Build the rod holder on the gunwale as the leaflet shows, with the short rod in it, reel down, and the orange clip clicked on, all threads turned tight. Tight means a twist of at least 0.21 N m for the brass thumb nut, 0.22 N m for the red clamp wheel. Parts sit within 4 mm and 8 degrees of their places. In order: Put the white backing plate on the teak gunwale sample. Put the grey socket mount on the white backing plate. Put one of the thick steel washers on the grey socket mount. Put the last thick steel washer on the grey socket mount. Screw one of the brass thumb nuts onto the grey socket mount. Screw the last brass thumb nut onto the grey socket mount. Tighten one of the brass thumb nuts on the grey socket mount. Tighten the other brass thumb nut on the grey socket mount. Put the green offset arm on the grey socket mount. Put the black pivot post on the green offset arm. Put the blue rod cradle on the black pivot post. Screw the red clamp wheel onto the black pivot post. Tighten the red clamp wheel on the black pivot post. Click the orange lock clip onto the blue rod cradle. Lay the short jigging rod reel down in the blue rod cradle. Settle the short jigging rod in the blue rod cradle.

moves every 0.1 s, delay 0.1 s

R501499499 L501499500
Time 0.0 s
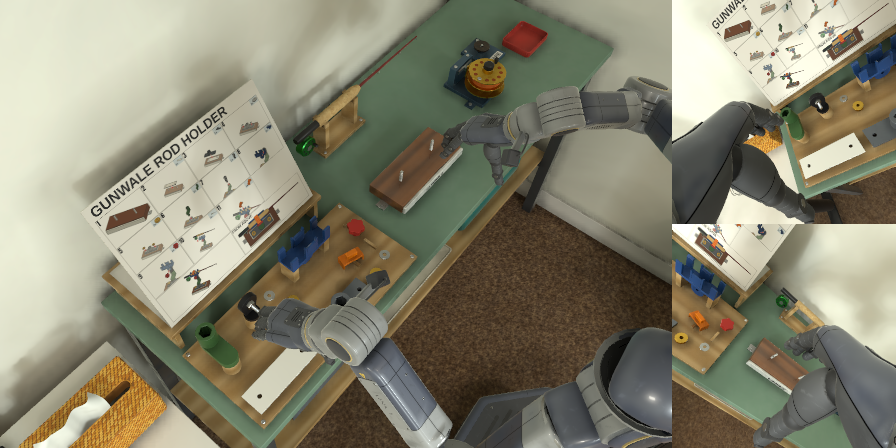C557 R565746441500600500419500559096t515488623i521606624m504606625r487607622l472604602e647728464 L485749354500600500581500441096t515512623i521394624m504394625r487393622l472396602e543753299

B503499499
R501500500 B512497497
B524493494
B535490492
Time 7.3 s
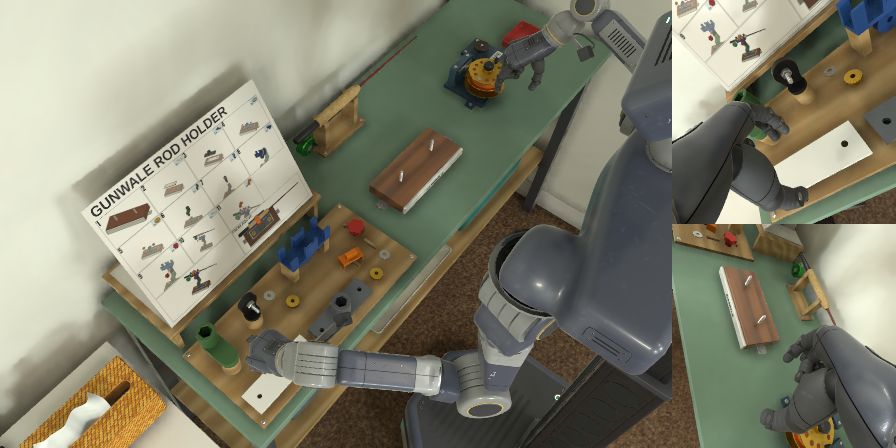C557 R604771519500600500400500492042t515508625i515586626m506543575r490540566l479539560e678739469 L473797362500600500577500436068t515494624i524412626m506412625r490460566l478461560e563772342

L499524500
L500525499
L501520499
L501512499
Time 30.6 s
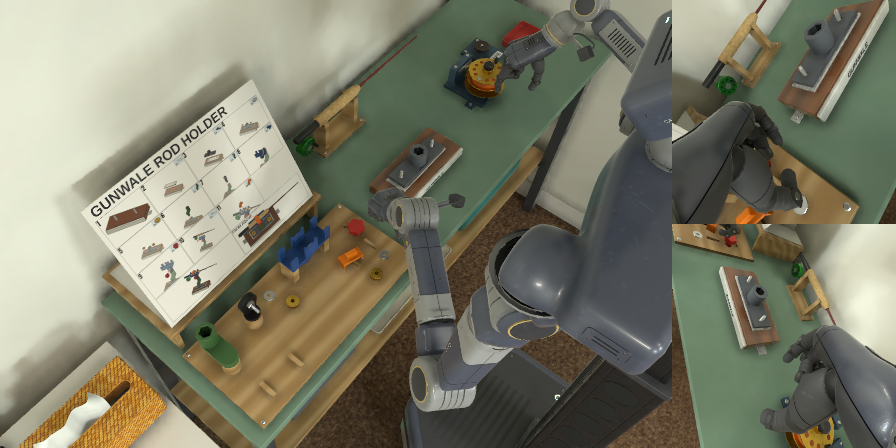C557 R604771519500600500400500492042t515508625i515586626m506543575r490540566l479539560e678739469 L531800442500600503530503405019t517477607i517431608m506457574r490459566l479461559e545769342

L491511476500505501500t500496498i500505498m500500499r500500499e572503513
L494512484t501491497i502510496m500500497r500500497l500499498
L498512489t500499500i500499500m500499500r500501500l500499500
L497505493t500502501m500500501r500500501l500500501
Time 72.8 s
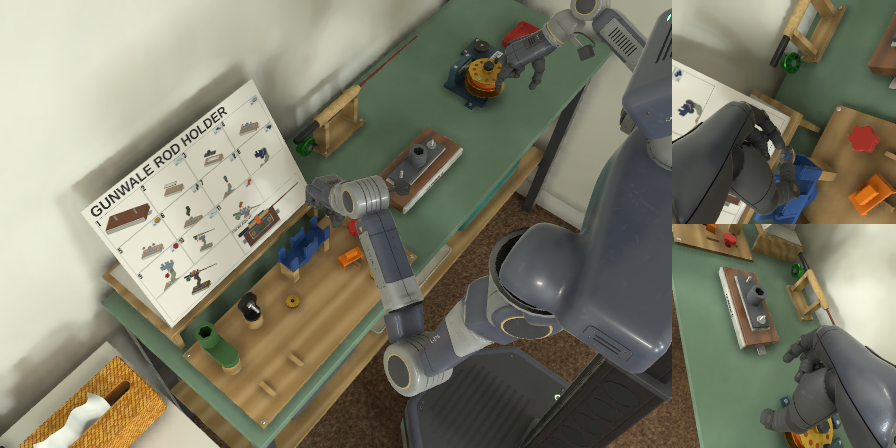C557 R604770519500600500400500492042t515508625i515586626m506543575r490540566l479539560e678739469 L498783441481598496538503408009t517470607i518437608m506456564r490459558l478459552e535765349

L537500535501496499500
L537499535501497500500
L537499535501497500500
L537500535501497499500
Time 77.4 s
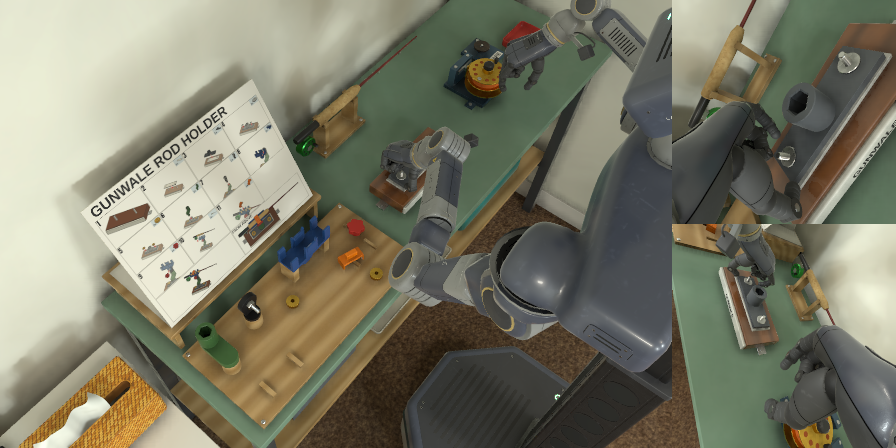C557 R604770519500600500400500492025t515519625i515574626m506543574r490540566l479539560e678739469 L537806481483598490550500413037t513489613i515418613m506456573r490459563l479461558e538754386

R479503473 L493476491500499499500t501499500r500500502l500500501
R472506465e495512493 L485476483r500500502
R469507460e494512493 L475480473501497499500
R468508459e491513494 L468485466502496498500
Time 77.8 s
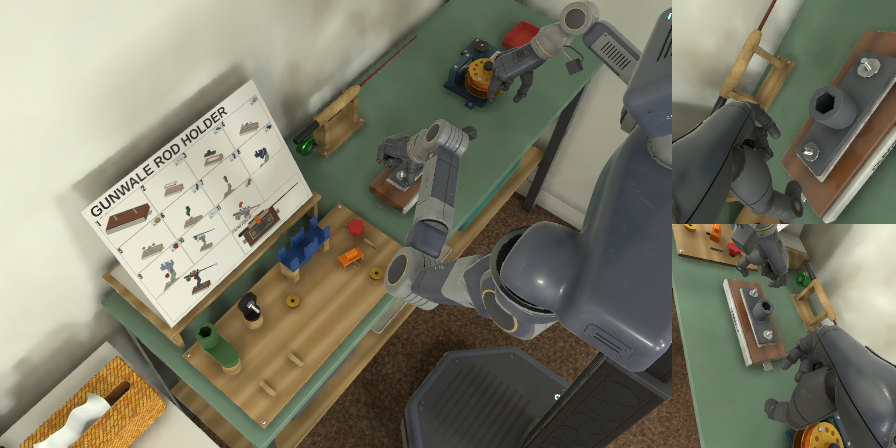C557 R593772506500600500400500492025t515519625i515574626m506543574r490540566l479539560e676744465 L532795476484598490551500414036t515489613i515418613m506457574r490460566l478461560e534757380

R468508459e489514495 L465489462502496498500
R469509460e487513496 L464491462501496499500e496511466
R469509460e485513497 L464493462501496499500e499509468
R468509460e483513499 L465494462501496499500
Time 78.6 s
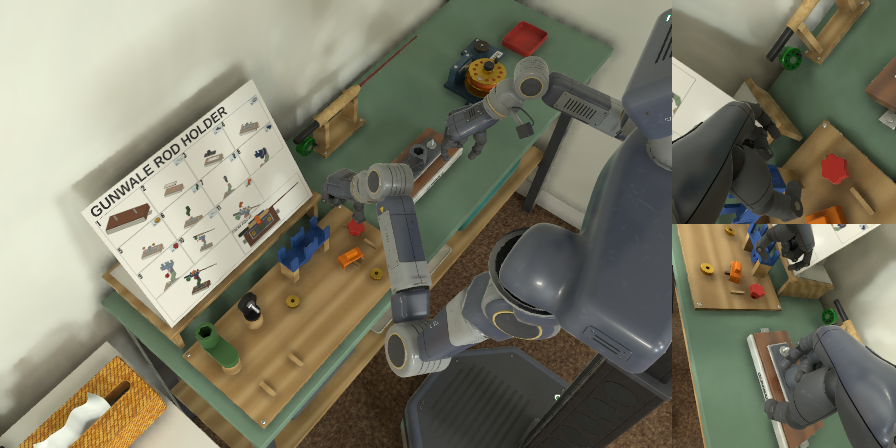C557 R565781471500600500400500492025t515519625i515574626m506543574r490540566l479539560e660756463 L501788443490599494561501421036t515489613i515418613m506457574r490460566l478461560e537766352

R469509460 L464493462501496499500
R469509460 L465494462501496499500
R469509460 L465494462501497499500
R469509460 L465493462501497498500e495498489
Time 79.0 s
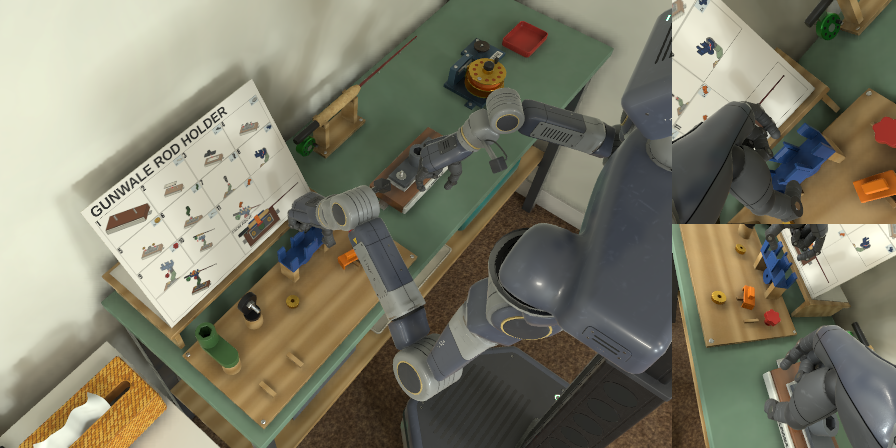C557 R552785456501600500400501492025t515519625i515574626m506543574r490540566l479539560e650760462 L487786428492600495565501424036t515489613i515418613m506457574r490460566l478461560e540767347

R469509461 L465493462501496498500e491496489
R469509461 L464493462501496499500
R469510460 L465493463501496499500
R470512461e463498501 L465493463501497499500
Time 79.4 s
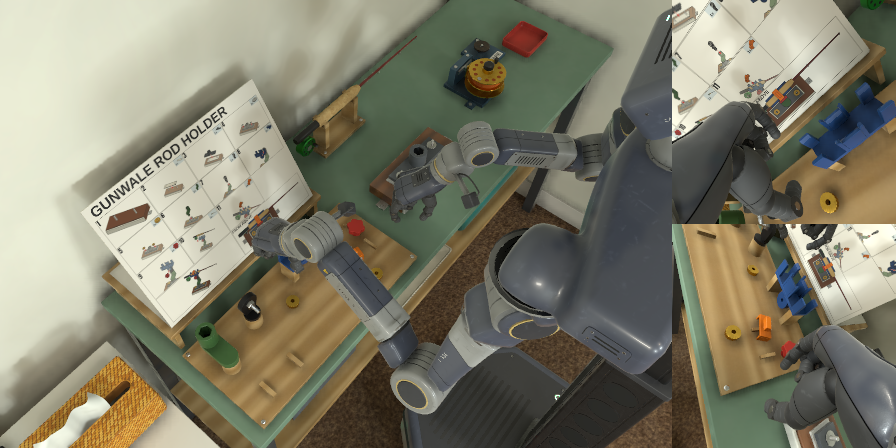C557 R536790436501600500400501492025t515519625i515574626m506543574r490540566l479539560e630764460 L469783409495600497570501428036t515489613i515418613m506457574r490460566l478461560e536766342

R472514464e464496502 L465493463501497499500
R475515469500501501500e468496499 L465493462501496498500
R482514478 L465494462501496498500
R491513488 L466495463501496499500
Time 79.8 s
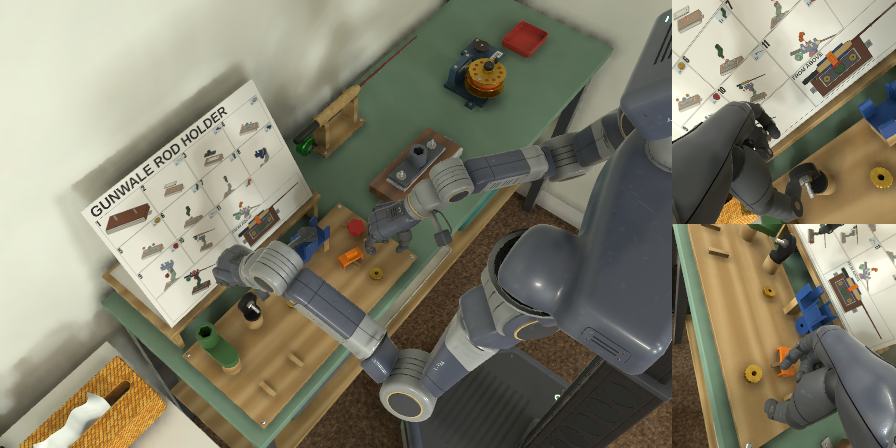C557 R524796421501600500400501492025t515519625i515574626m506543574r490540566l479539560e616762459 L452780392498600499573500432036t515489613i515418613m506457574r490460566l478461560e529762337

R498508496 L468498465502496499500
R501502499 L471501469501496499500
L480505478
L489508487
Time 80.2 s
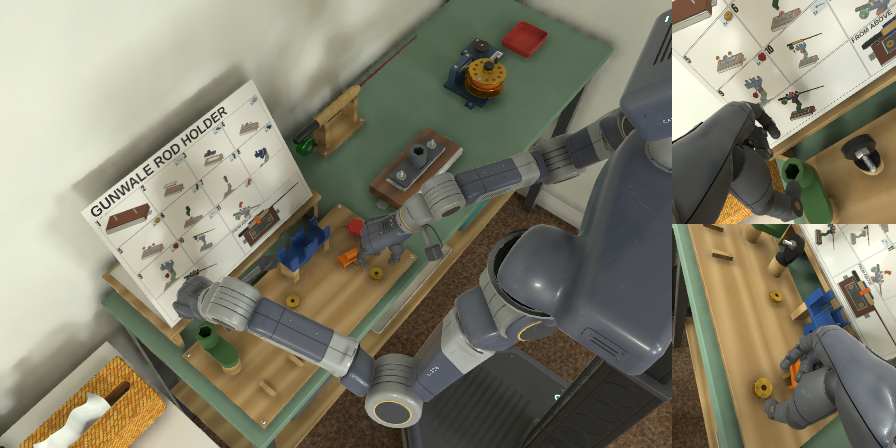C557 R522799419500600500400500493025t515519625i515574626m506543574r490540566l479539560e616763459 L438780378500600500577500436036t515489613i515418613m506457574r490460566l478461560e523758334

L496506494
hold
hold
hold
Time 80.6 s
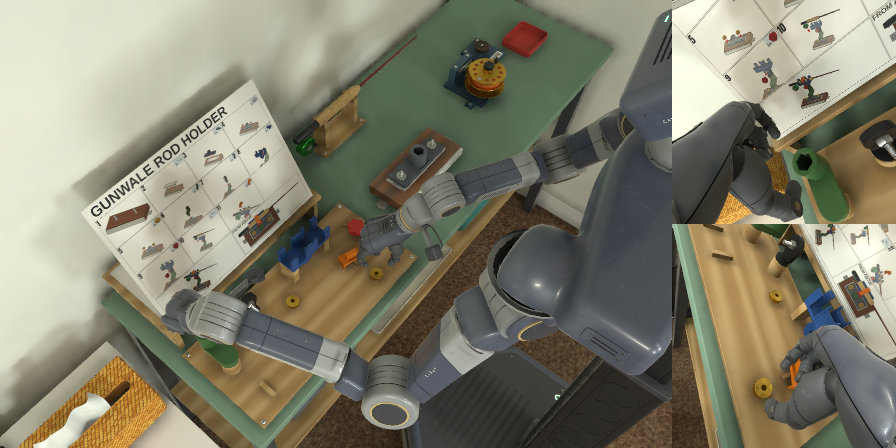C557 R522799419500600500400500492025t515519625i515574626m506543574r490540566l479539560e616763459 L436782375500600500577500436036t515489613i515418613m506457574r490460566l478461560e523758334

R501499500
L501499501
L502498502
hold
hold
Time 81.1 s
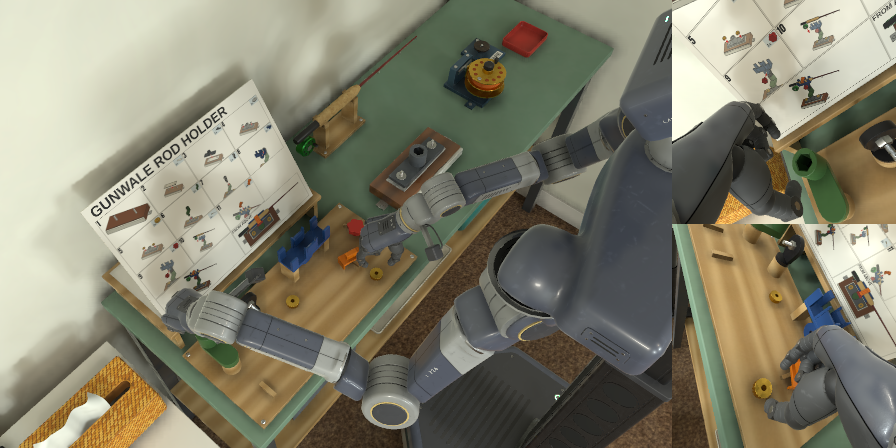C557 R522799419500600500400500492025t515519625i515574626m506543574r490540566l479539560e616763459 L436782376500600500577500436036t515489613i515418613m506457574r490460566l478461560e523758334

hold
Li501499502m500500501
Lt501505505i502493507m499499512
Lt501512510i503485511m498488533
Lt500519510i504480509m499458547
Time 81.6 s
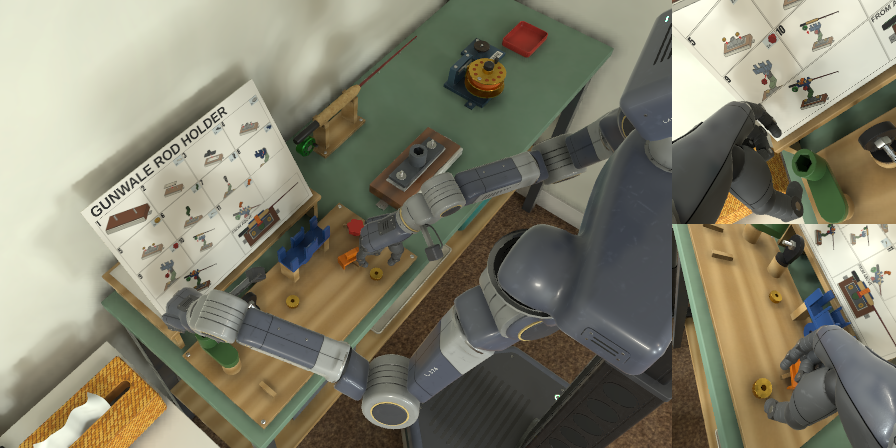C557 R522799419500600500400500492025t515519625i515574626m506543574r490540566l479539560e616763459 L436782376500600500577500436042t516492616i516413618m506457581r490460566l478461560e523758334

Lt500518505i506485504m500445538
Li506494500m502455518
Lt500505499i504498499m502472502
Li502499500m501488499
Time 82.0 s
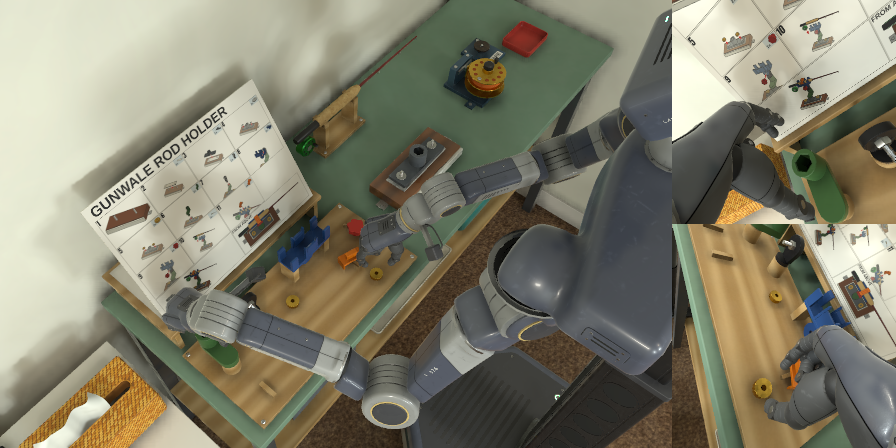C557 R522799419500600500400500492025t515519625i515574626m506543574r490540566l479539560e616763459 L436782376500600500577500436096t516511623i522395625m506403626r490460566l478461560e523758334

hold
hold
hold
hold
R501507501
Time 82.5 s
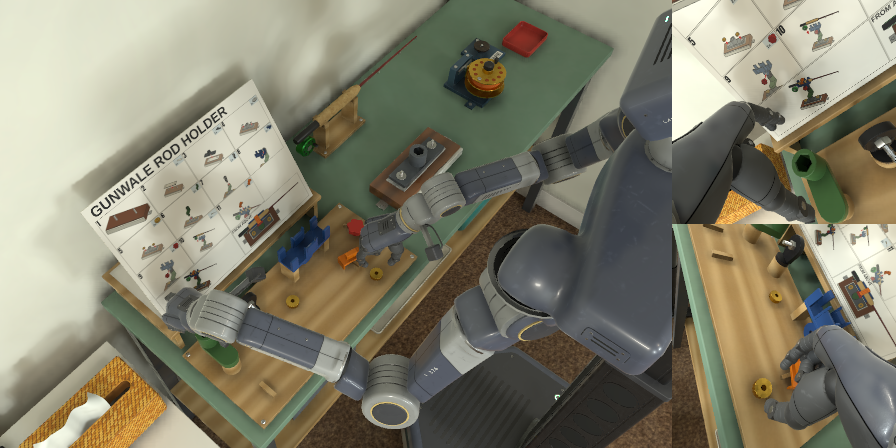C557 R522799419500600500400500492025t515519625i515574626m506543574r490540566l479539560e616763459 L436782376500600500577500436096t516512623i524394624m507394625r490460566l478461560e523758334

R501516501
R501520500
R501520501
R501517500
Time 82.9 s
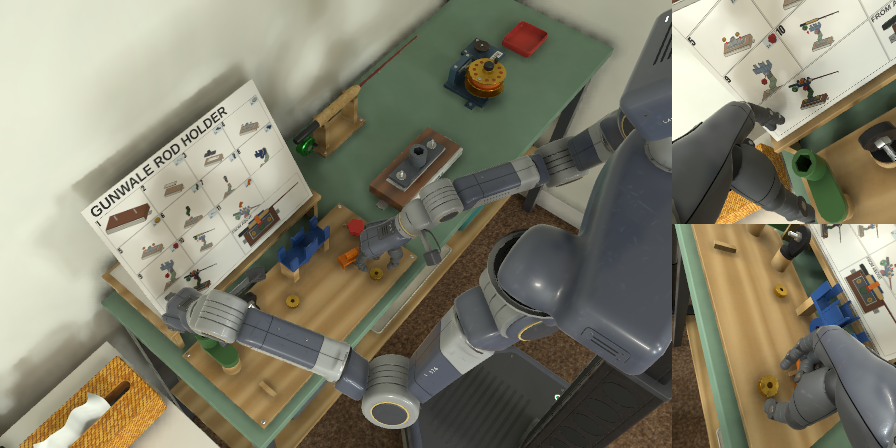C557 R522806419500600500400500492025t515519625i515574626m506543574r490540566l479539560e618764456 L436782376500600500577500436096t516512623i524394624m507394625r490460566l478461560e523758334

R501511500
R501505500
hold
hold
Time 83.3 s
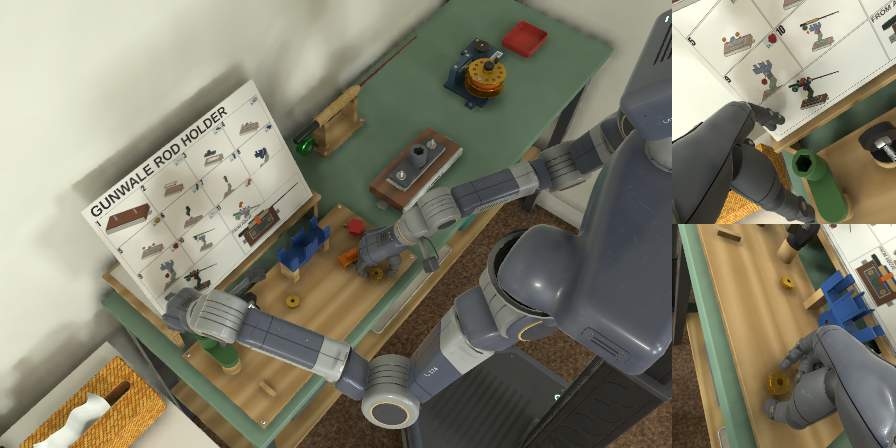C557 R522811419500600500400500492025t515519625i515574626m506543574r490540566l479539560e619765456 L436782376500600500577500436096t516512623i524394624m507394625r490460566l478461560e523758334

hold
hold
hold
R502500501
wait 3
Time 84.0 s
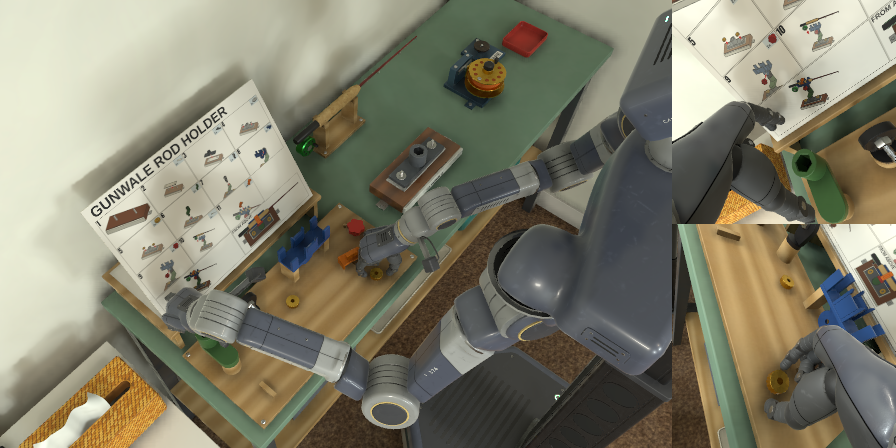C557 R522811419500600500400500492025t515519625i515574626m506543574r490540566l479539560e619765455 L436782376500600500577500436096t516512623i524394624m507394625r490460566l478461560e523758334

hold
Rt500505500i500496500
Rt500513500i500488500
Rt500513500i500488500
Rt500508500i500490500
Rt500504498i500494498m500500499r500500499l500500499
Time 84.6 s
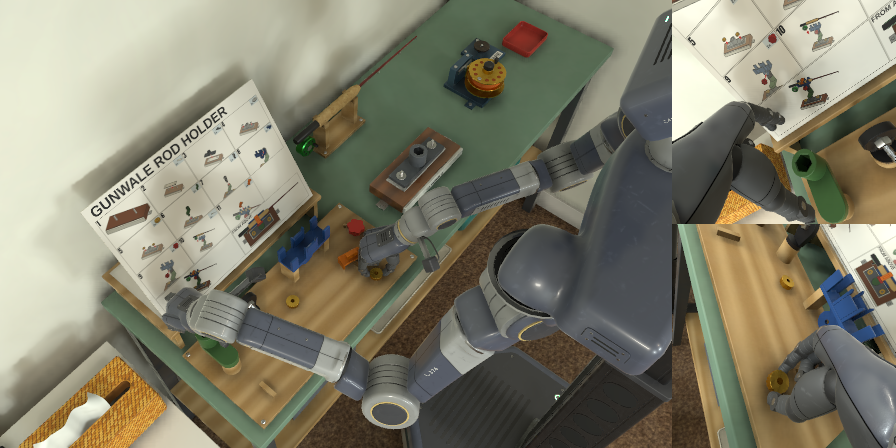C557 R522811419500600500400500492012t515528625i515567626m506543574r490540566l479539560e619765455 L436782376500600500577500436096t516512623i524394624m507394625r490460566l478461560e523758334

Rt501510496i502489496m500500497r500500497l500500498
Rt501515495i502486495l500500497
Rm500500497r500500497
R501498501m500500497r500500497l501500497
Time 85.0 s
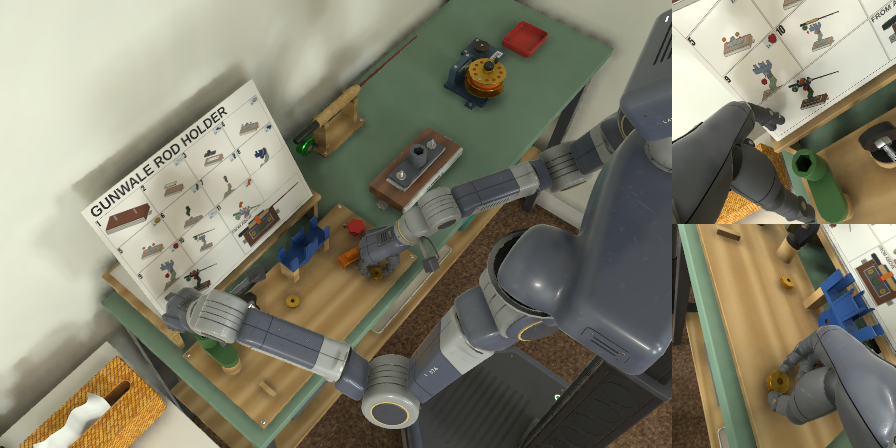C557 R522811419500600500400500492011t515529624i515565625m506543572r490540564l479539557e619765455 L436782376500600500577500436096t516512623i524394624m507394625r490460566l478461560e523758334

R502490502m500500497r500500497
R503482506500501501500m500500497r500500497l501501498e499497506
R506478518500504500500m500500497r500500497l500500498
R510478532500507500500
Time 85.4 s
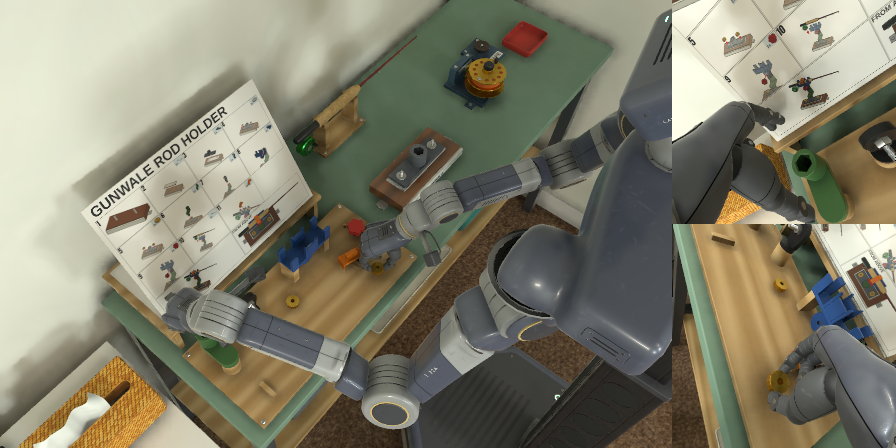C557 R523806421500600500400500494011t515529624i515565625m506543568r490540560l479539555e619764457 L436782376500600500577500436096t516512623i524394624m507394625r490460566l478461560e523758334

R512480540500510500500m500500497r500501497l500500498
R513484544500512500500
R514486545500512500500e516500502
R514487546500512500500m500501498r499501499l500501499e514499504
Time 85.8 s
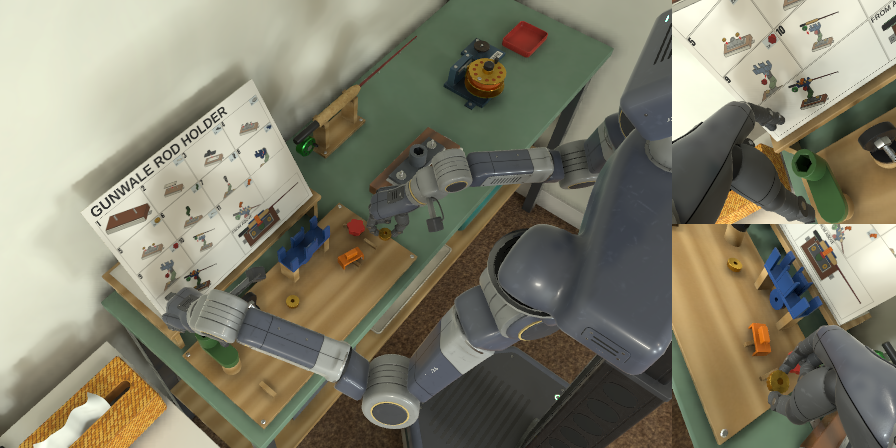C557 R528798440500600500401500510011t515529624i515565625m506543565r491541557l479539552e627765457 L436782376500600500577500436096t516512623i524394624m507394625r490460566l478461560e523758334

R514487546500511500500e512498504
R513488546500511500500
R514489547501512500500m500501499r500502499l500501499
R514490546501512500500
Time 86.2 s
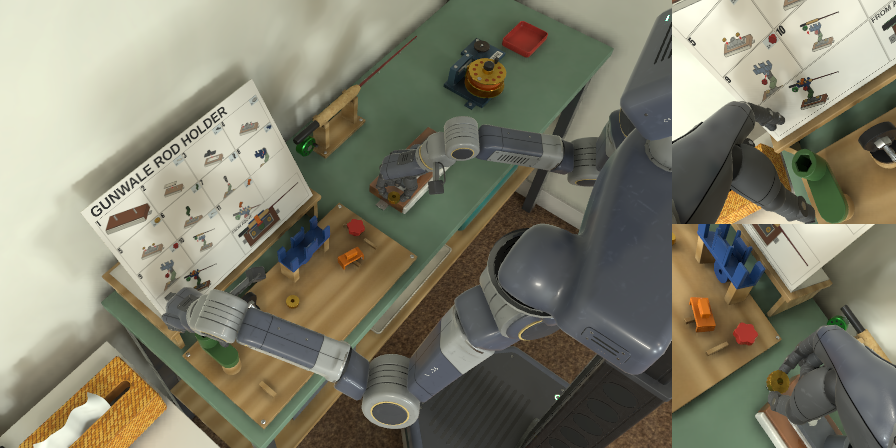C557 R534792463499600500405499530011t515529624i515565625m506545563r490542556l478541551e634765458 L436782376500600500577500436096t516512623i524394624m507394625r490460566l478461560e523758334

R513493543500511500500
R511498537500509500500e505496509
R508503527500505499500e504496507
R505507516e503499502
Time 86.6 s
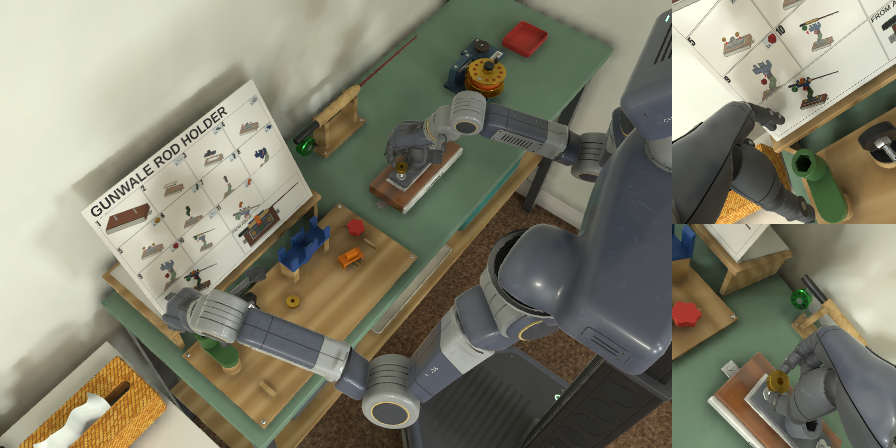C557 R538791479500600500409500542012t515529624i515565625m506545562r490543556l478541551e636763460 L436782376500600500577500436096t516512623i524394624m507394625r490460566l478461560e523758334

R503505506e502500500
Re501500500
R501499500
hold
hold
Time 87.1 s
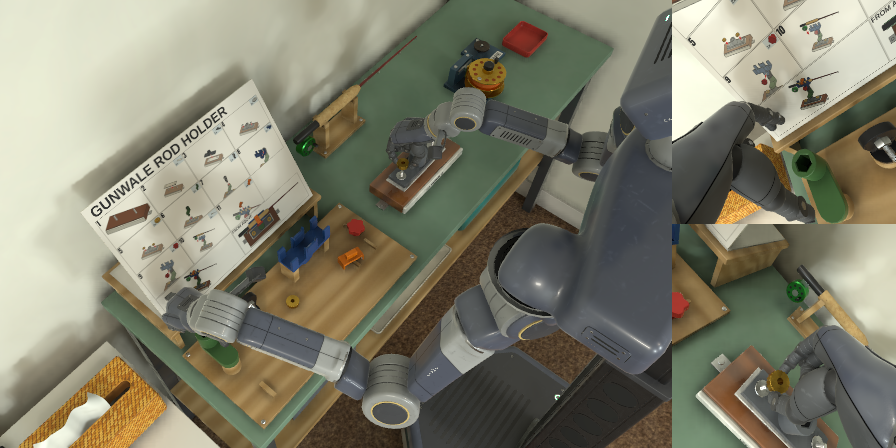C557 R539792481500600500409500542012t515529624i515565625m506545562r490543556l478541551e637763460 L436782376500600500577500436096t516512623i524394624m507394625r490460566l478461560e523758334

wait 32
R501501500
R501503500
R502504500500501501500
R502504500
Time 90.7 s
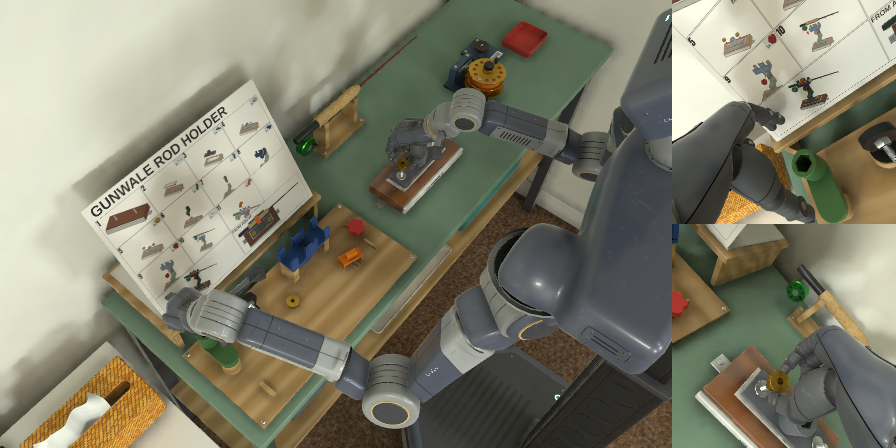C557 R539793481500600500409500542012t515529624i515565625m506545562r490543556l478541551e637764459 L436782376500600500577500436096t516512623i524394624m507394625r490460566l478461560e523758334

R501504500500500500500
R501505500
R501505500
R501505500
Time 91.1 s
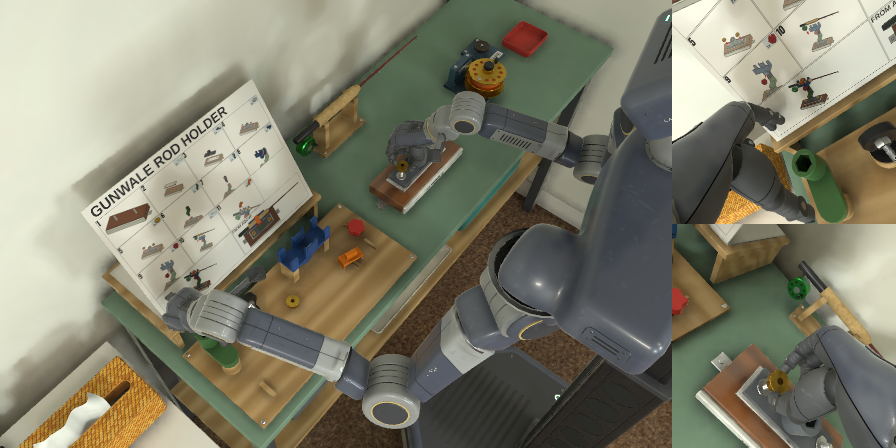C557 R539796481500600500410500543012t515529624i515565625m506545562r490543556l478541551e638764458 L436782376500600500577500436096t516512623i524394624m507394625r490460566l478461560e523758334

R501504499
R501504499
R502504500
R502505500
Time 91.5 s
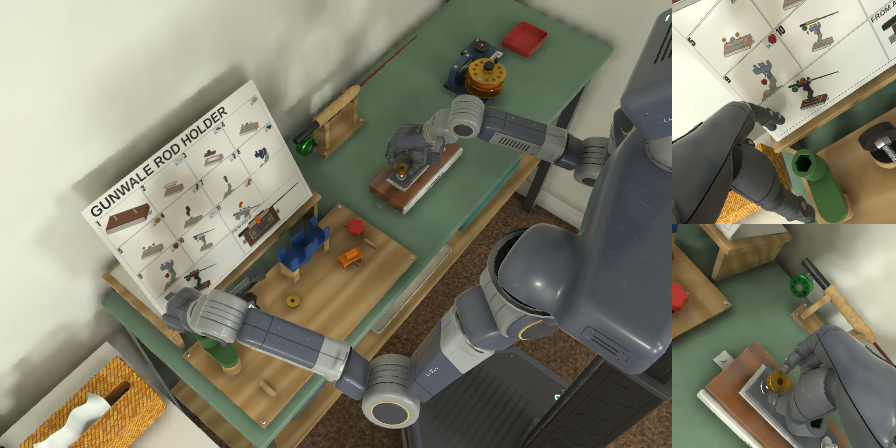C557 R539798481500600500409500543012t515529624i515565625m506545562r490543556l478541551e638765457 L436782376500600500577500436096t516512623i524394624m507394625r490460566l478461560e523758334

R501505500
R501504500
R501502500
R501501500
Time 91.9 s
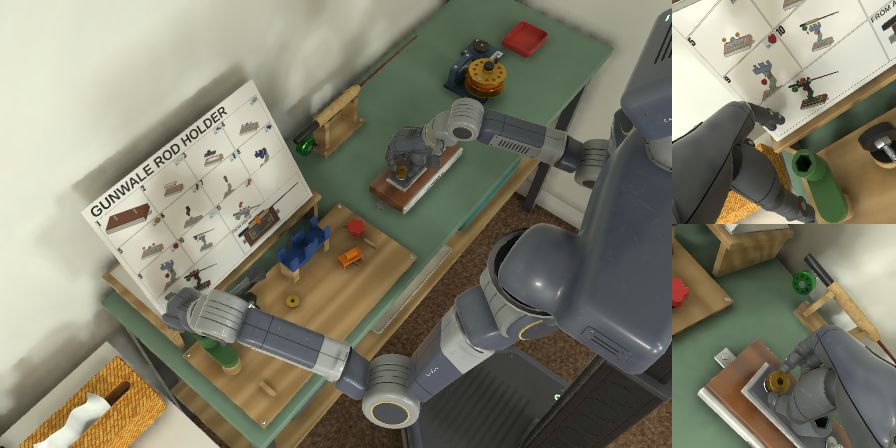C557 R539800481500600500409500543012t515529624i515565625m506545562r490543556l478541551e638765456 L436782376500600500577500436096t516512623i524394624m507394625r490460566l478461560e523758334

hold
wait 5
R501500499t501507498i501493498
R502501498t500501500i500499500
R505501497t500498500i500501500
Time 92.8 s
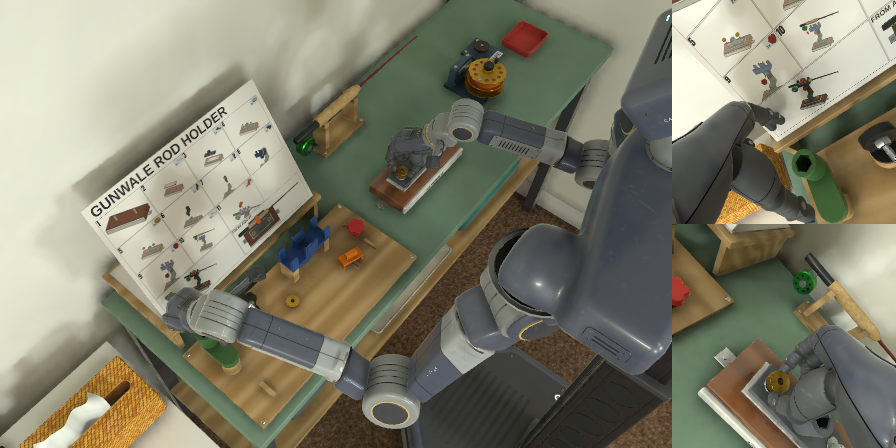C557 R539800481500600500410500543012t515528624i515566625m506545562r490543556l478541551e638765456 L436782376500600500577500436096t516512623i524394624m507394625r490460566l478461560e523758334

R509501496t500497500i500502500
R512501494t500495500i500502500e507504490
R514501494t500492500i501504499m500499503r500499502l500499501
R516501498t500484500i501509499m500499506r500497503l501498505
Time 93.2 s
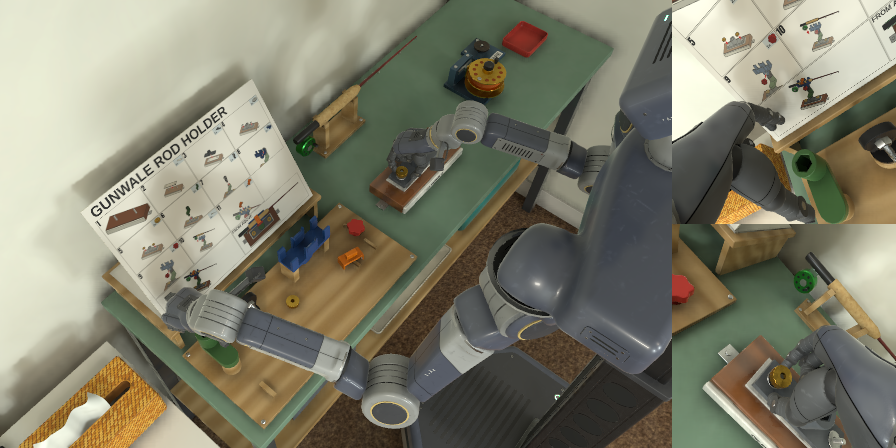C557 R542800480499600500410499543022t514525624i514578626m506545562r490543556l478541551e641767451 L436782376500600500577500436096t516512623i524394624m507394625r490460566l478461560e523758334

R517501501t500482500i502511499r500498506l500499504
R517501502m500500506r500499504l500499503
R515501500i501502500m500500506l500500502
R513501496i501496500r500500502
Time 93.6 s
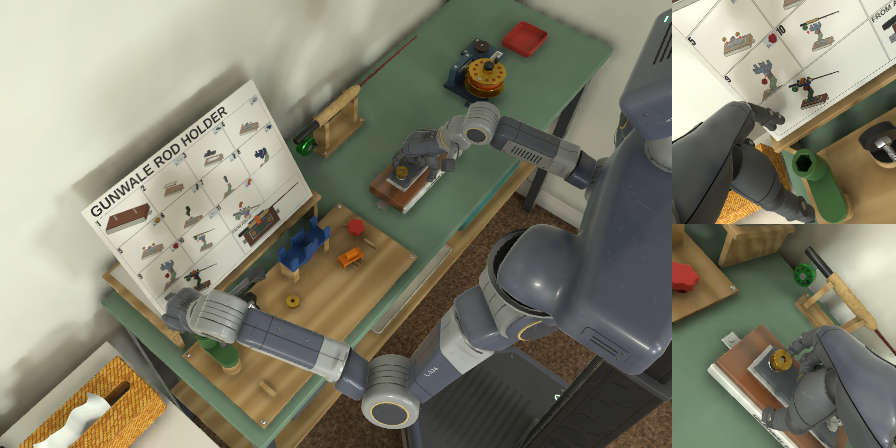C557 R547800480499600500410499543047t514508624i516595624m506544569r490540561l478540555e643769445 L436782376500600500577500436096t516512623i524394624m507394625r490460566l478461560e523758334

R510501492i500493501m500500503l501500502
R506500488i501489502r500500502
R502499485i503486502r500500502l500500502
R497499484i505484503r500500502l500500502
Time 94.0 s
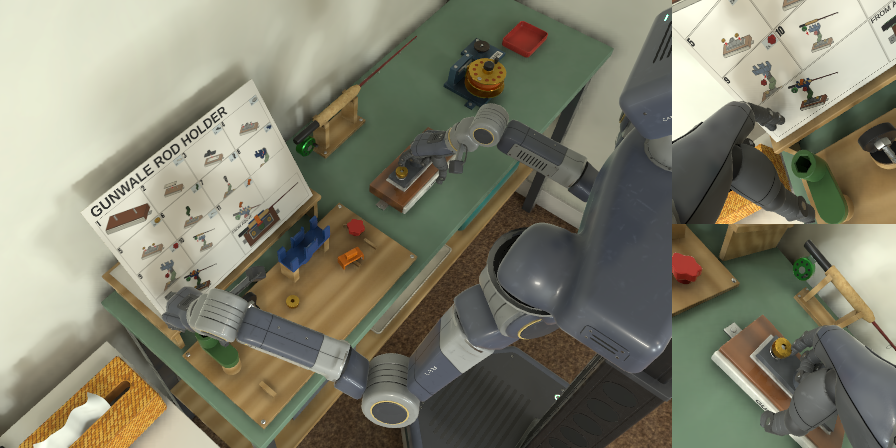C557 R551801479500600501410499544051t514505624i511599623m506544574r490540563l479539557e643770435 L436782376500600500577500436096t516512623i524394624m507394625r490460566l478461560e523758334

R492500482i506483503r500500502 L501500499501500500500
R488501482i506485502
R485501483i507489501e496498514
R483502487e497497520
